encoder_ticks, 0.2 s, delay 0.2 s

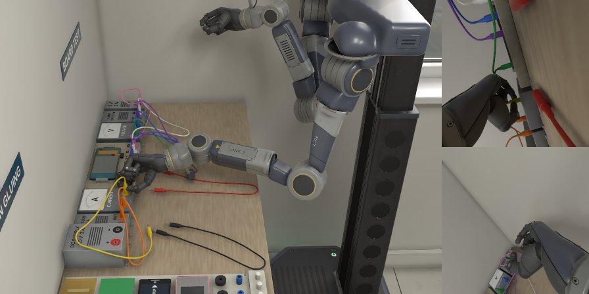R joints -79 40 51 141 -66 -78 72, 433 -196 332, 89 19 -42, 21 -98 0, 10, tips 18 29 107, 18 65 108, 7 43 74, -10 40 66, -21 39 59. L joints 25 22 -50 76 -52 -39 1, 644 226 44, 57 73 -37, -81 57 -11, 0, tips 13 -37 105, 18 -57 108, 6 -45 62, -10 -43 56, -22 -42 51. Torso joints 615. Base. Camera 432 1468 999, -3 -83 -55, -100 3 1
1155,2503,2628,3647,1297,1162,2864,10,18,29,107,18,65,108,7,43,74,-10,40,66,-21,39,59,2334,2294,1481,2913,1461,1600,2061,0,13,-37,105,18,-57,108,6,-45,62,-10,-43,56,-22,-42,51,615,0,0,2048

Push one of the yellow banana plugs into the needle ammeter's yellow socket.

1158,2508,2626,3644,1297,1163,2862,10,18,29,107,18,65,108,7,43,74,-10,40,66,-21,39,59,2329,2297,1482,2902,1467,1596,2063,0,21,-59,91,24,-35,92,6,-45,62,-10,-43,56,-21,-42,50,614,0,0,2048
